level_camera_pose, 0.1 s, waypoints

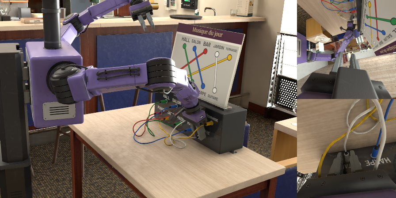R 228 590 1421, 32 93 20, -53 0 85, 24. L 7 183 1644, 37 62 -69, 92 -33 20, 24. Base. Camera 644, 1 30 95, 100 -3 0
R557648605532593520447500585024 L502546661537562431592467520024 B500500500

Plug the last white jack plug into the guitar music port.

R550634601532593520447500585024
